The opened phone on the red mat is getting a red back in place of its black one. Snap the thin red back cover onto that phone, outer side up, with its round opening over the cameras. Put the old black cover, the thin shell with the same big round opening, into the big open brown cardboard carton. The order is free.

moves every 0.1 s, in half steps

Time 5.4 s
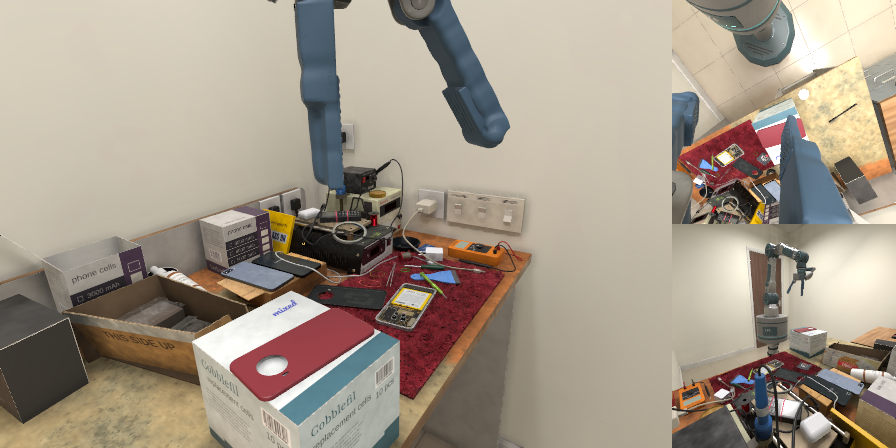C519 R502512317500600500401500487090e572417260

R502498497
R502502497
R504516498e499518502
R503532499e500536500
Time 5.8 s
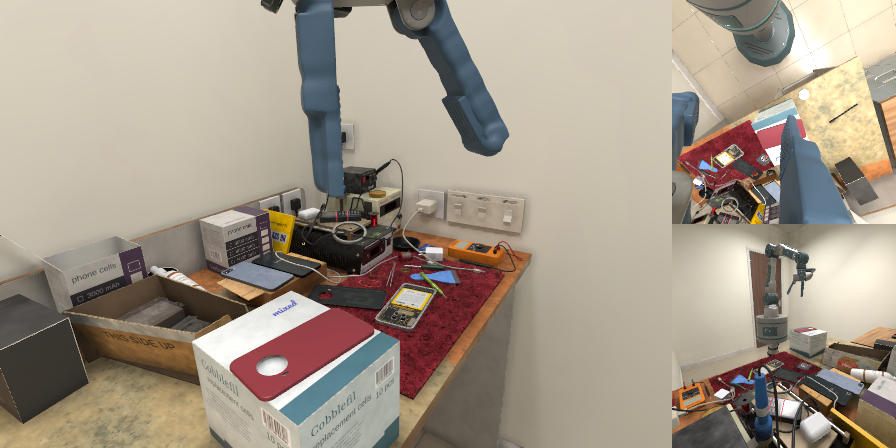C519 R502514317500600500401500487090e572418261

R504548498e499548502
R501554498e496546502
R502550497e498544503
R501542498e500544500
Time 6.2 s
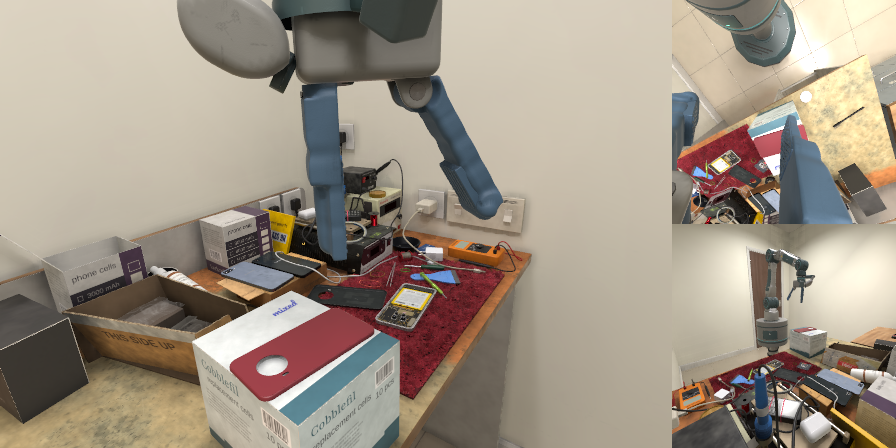C519 R502525317500600500401500487090e571427261

R503538499e501544498
R503536499e501544498
R502526497e504540498
R502510497
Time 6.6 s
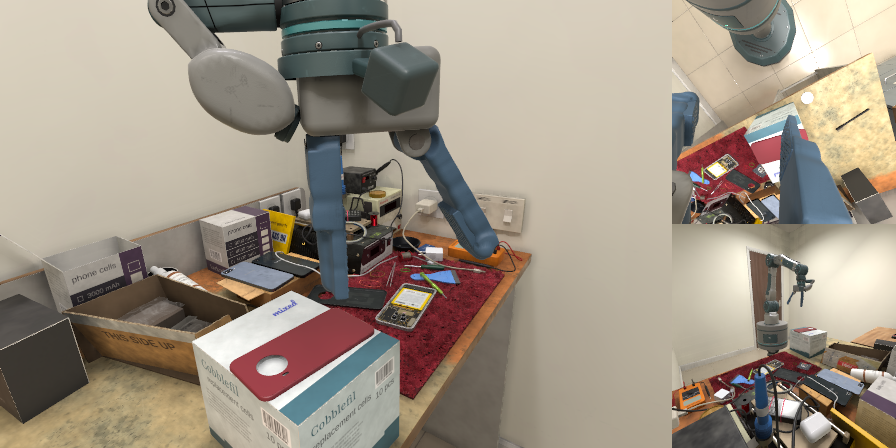C519 R502533317500600500401500487090e572436261

hold
hold
hold
hold
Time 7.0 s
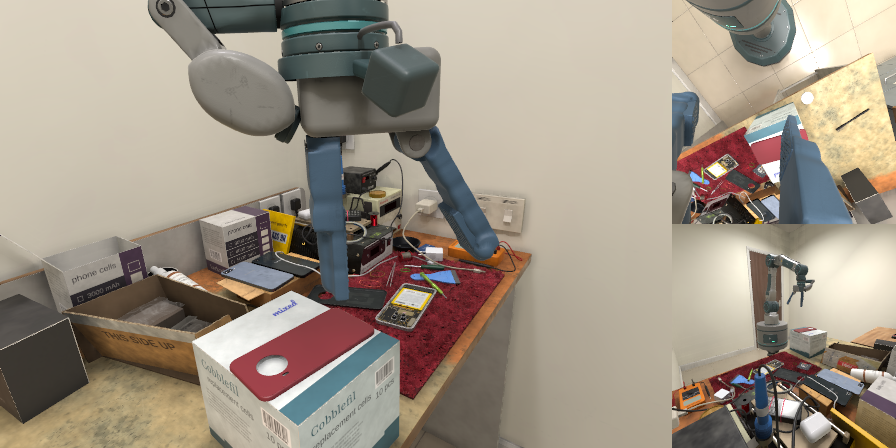C519 R502532317500600500401500487090e572437260

R503506514501496503500
R502516536501490503500
R505528561501482506500
R504538580503476507500
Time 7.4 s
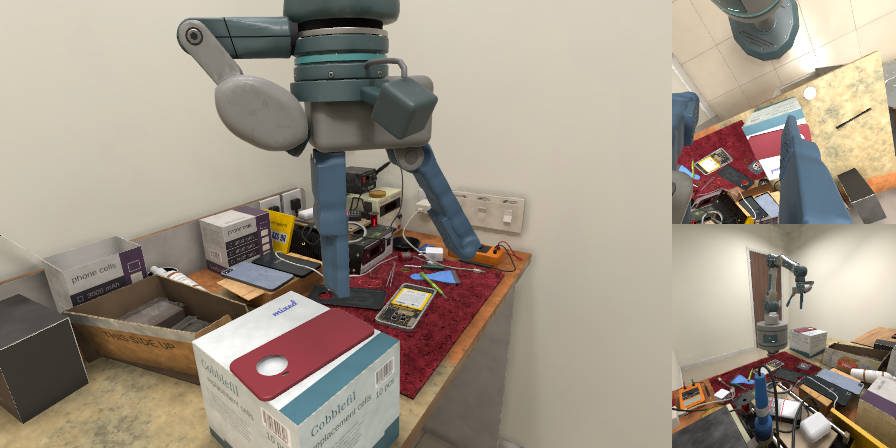C519 R503537326497600500402497478090e569437264

R504542590504472508500
R504546597504470508500
R505546600503470509500
R505548600503470509500
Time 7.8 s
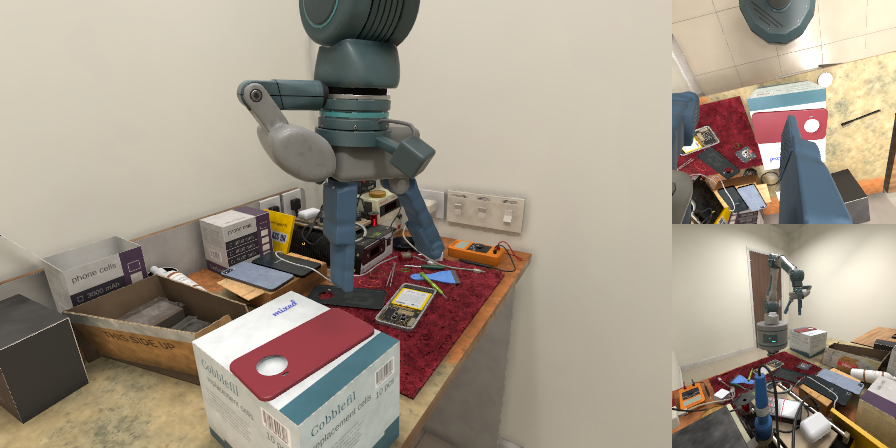C519 R503547346491600500409492459090e562441277

R503546599503470509500
R503546599504468508500
R505546600506468509500
R505548600505470511500
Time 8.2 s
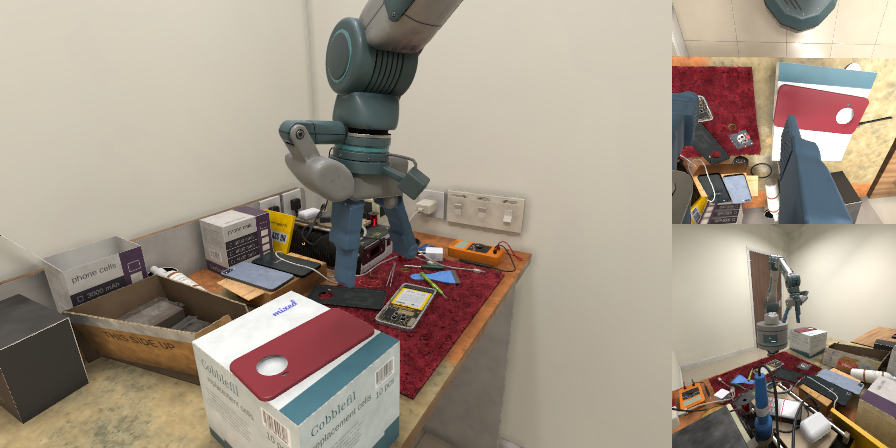C519 R503557366485599499421488439090e557448293

R505548600503470509500
R503548599504470508500
R503546599504470508500
R503546599505470511500
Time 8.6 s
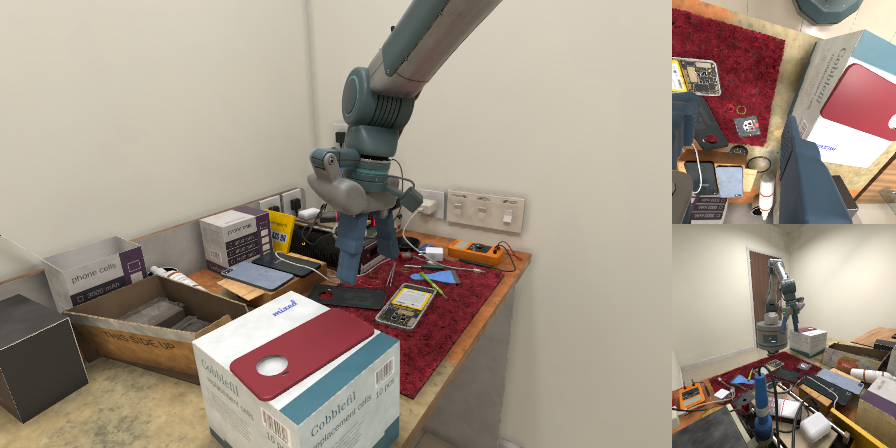C519 R503565384481598497435485426090e553459310

R503546599505470511500
R503548599503470509500
R503546599503470509500
R503548599503470509500
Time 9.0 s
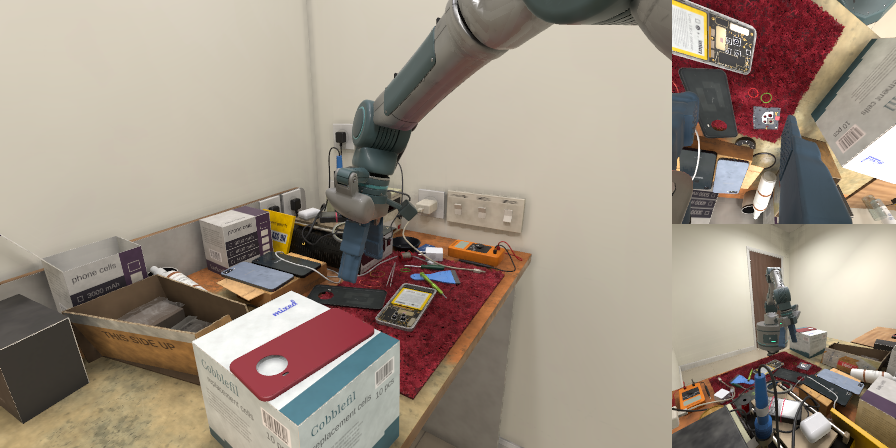C519 R504577407475597493456482412090e552476327

R505546600505470511500
R503548596506472509500
R500552582504476508500
R492556565503480507500
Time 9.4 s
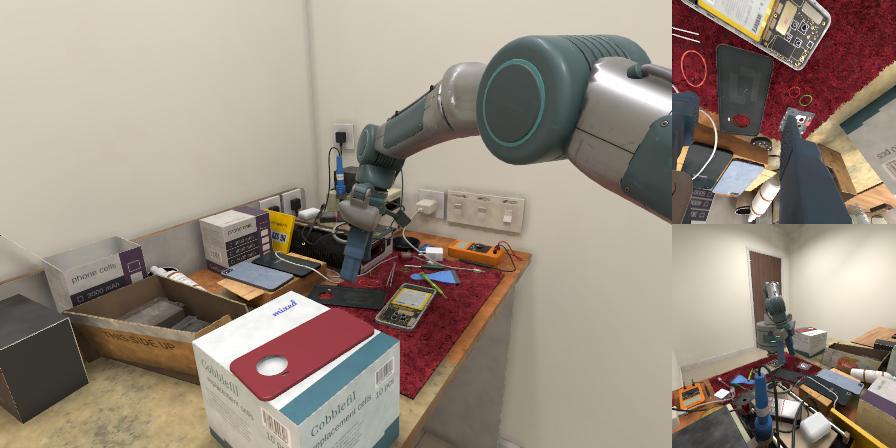C519 R504586424472596490472482406090e552502342

R489558541502486504500
R486556517
R487544501
R491530496
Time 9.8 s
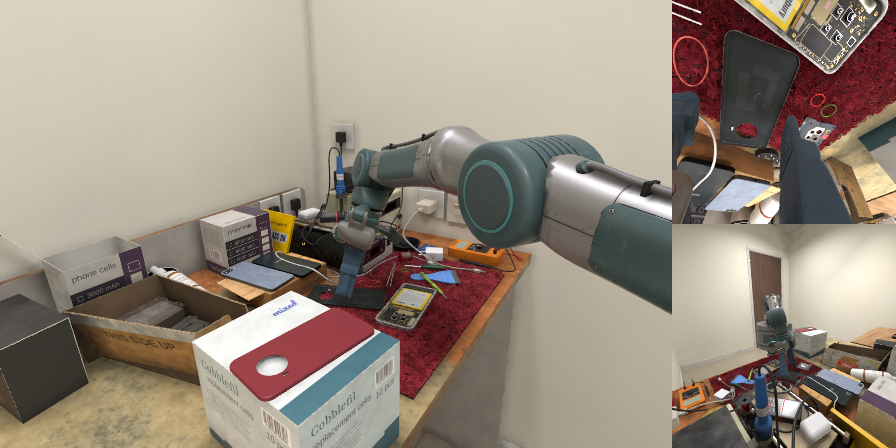C519 R501598430471595489479482404090e550524348

R496516495
hold
hold
hold
hold
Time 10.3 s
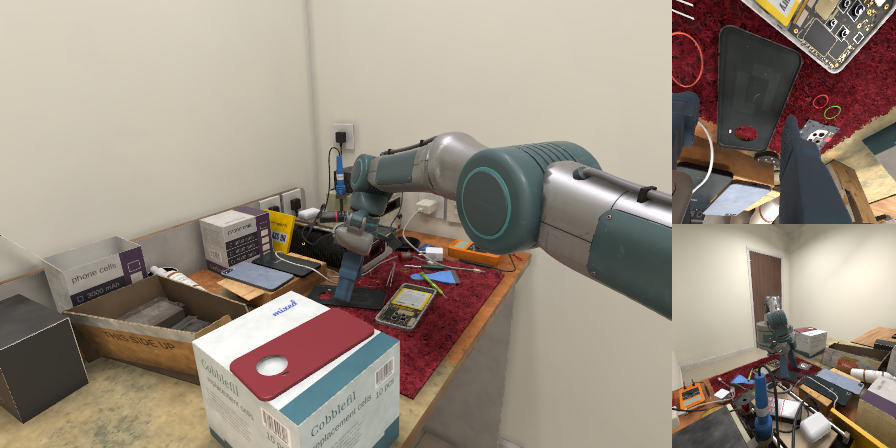C519 R500600430471595489479483404090e550526348

R503498495
R503502495
R502506494502502501500
R502510494
R502508494
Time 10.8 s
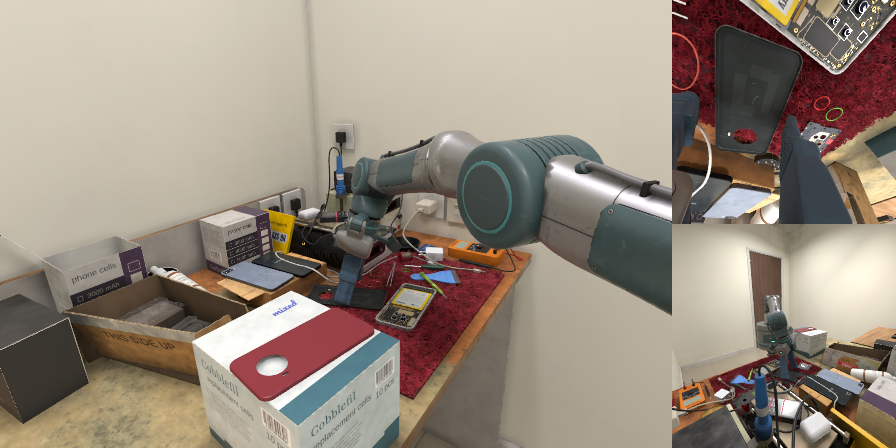C519 R500601430471595490478483404090e550524347

R503510495
R503508495
R503506495
R503504495
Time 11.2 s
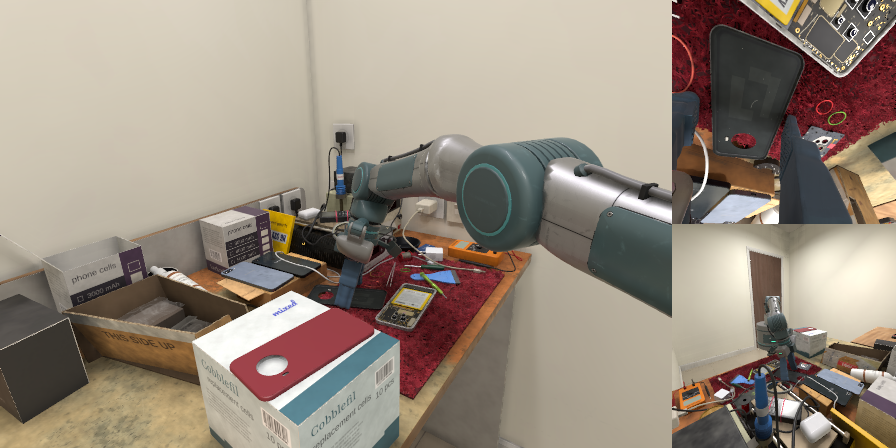C519 R500603430471595490478483404090e550525348

R503504495
R502504494
R503496495
hold
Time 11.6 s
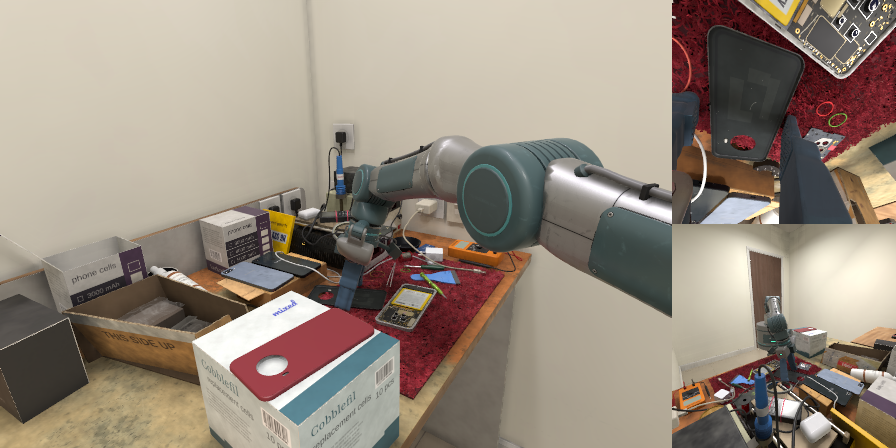C519 R500604430471595490478483404090e550525348

R502496497
hold
hold
hold
R501500496501500503486
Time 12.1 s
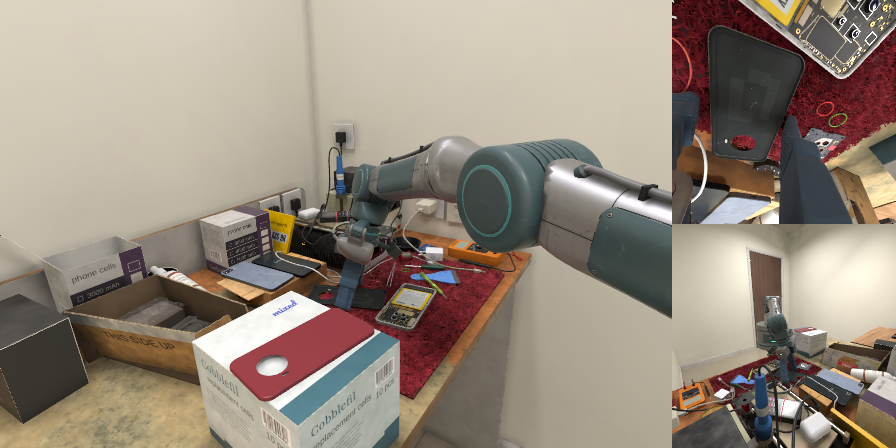C519 R500604430471595490478483404090e550525348

R501504496
R502504494500500500500
R501506488
hold
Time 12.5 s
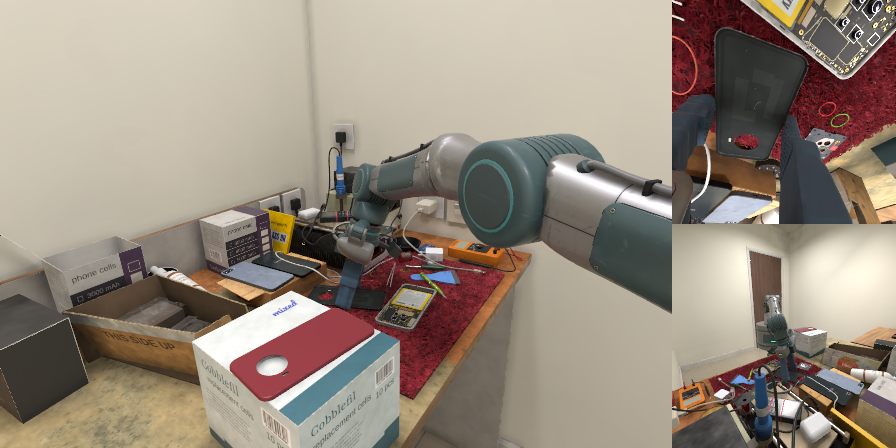C519 R500604431471595492478485404078e550524347

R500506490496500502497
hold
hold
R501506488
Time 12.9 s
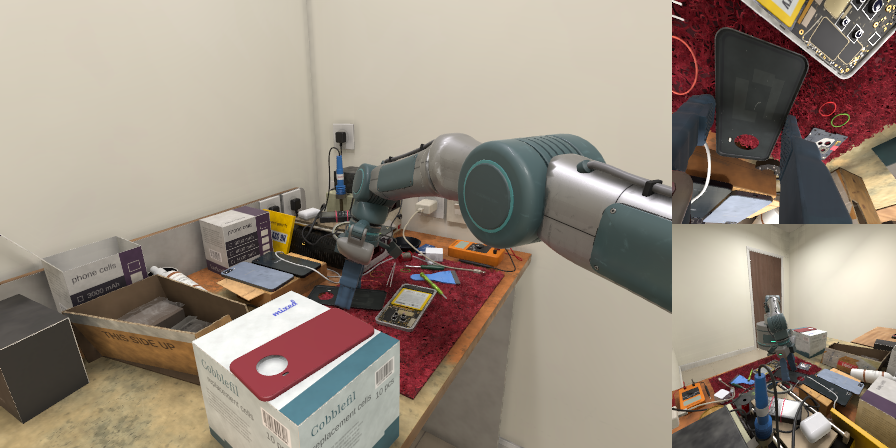C519 R500604431471595492477485404078e550524348

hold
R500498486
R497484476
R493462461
